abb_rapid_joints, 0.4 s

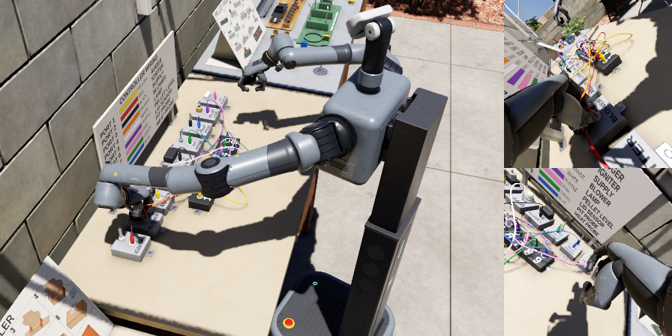R joints 27 69 -32 122 57 -61 28, 562 -220 194, 0 0 -100, 91 42 0, 9, tips 17 28 107, 26 64 109, 6 44 75, -13 41 66. L joints 55 63 -69 47 139 -78 -102, 571 416 70, 0 -12 -99, -11 99 -12, 2, tips 18 -37 123, 24 -57 124, 6 -54 125, -14 -43 57. Torso joints 745. Base. Camera -343 1288 1361, 38 -64 -66, -85 -53 3
T_ROB_R: MoveAbsJ [26.9,69.5,-32.4,122.2,56.8,-60.8,27.7], vmax, fine, tool0;
T_ROB_R: g_MoveTo 9.2;
T_ROB_R: Set_thumb [17.2,28.3,107.5];
T_ROB_R: Set_index [25.5,64.4,108.9];
T_ROB_R: Set_middle [5.6,43.5,74.6];
T_ROB_R: Set_ring [-13.1,40.6,66.4];
T_ROB_L: MoveAbsJ [55.5,63.5,-68.6,47.3,139.2,-78.0,-102.2], vmax, fine, tool0;
T_ROB_L: g_MoveTo 2.4;
T_ROB_L: Set_thumb [18.0,-36.6,123.2];
T_ROB_L: Set_index [24.4,-56.7,124.4];
T_ROB_L: Set_middle [5.6,-54.4,125.1];
T_ROB_L: Set_ring [-13.6,-43.0,56.8];
Set_torso [745.3];
Set_base [0.0,0.0,0.0];

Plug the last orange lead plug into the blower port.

T_ROB_R: MoveAbsJ [27.1,69.3,-32.5,122.0,56.8,-60.9,27.7], vmax, fine, tool0;
T_ROB_R: g_MoveTo 9.7;
T_ROB_R: Set_thumb [17.1,28.2,107.5];
T_ROB_R: Set_index [25.9,64.5,108.9];
T_ROB_R: Set_middle [5.6,43.4,74.6];
T_ROB_R: Set_ring [-13.3,40.5,65.8];
T_ROB_L: MoveAbsJ [55.2,62.7,-68.5,46.4,139.0,-78.1,-102.6], vmax, fine, tool0;
T_ROB_L: g_MoveTo 0.0;
T_ROB_L: Set_thumb [19.1,-56.9,115.3];
T_ROB_L: Set_index [23.4,-45.7,120.6];
T_ROB_L: Set_middle [5.6,-42.3,119.0];
T_ROB_L: Set_ring [-13.5,-43.1,56.8];
